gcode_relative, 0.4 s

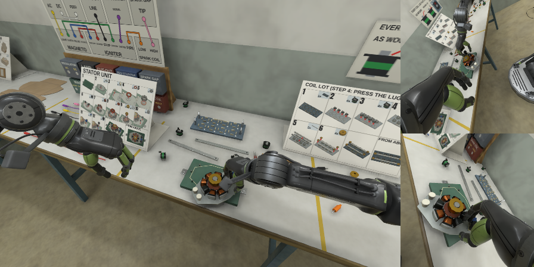R 452 -66 863, 1 0 -100, 90 43 1, 30, tips 15 22 124, 22 64 124, 7 71 125, -10 41 62, -22 39 57. L 358 252 1006, -1 1 -100, -36 93 1, 24, tips 15 -27 124, 24 -66 125, 6 -66 126, -10 -41 66, -21 -39 60. Base. Head 6 41. Camera 103 8 1382, 75 7 -66, 10 -100 0

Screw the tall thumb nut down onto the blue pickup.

T1 G91 G1 X1.5 Y1.3 Z-0.3 A-0.4 B-0.3 C35.2 S34.7
T1 M100 (thumb) -0.5 2.1 -0.2
T1 M100 (index) -0.1 0.9 0.3
T1 M100 (middle) 0.5 -4.1 -0.6
T1 M100 (ring) 0.0 -0.4 2.0
T2 G91 G1 X1.5 Y0.7 Z-0.7 A0.0 B0.0 C0.0 S23.8
M100 (base) 0.3 0.0 0.0
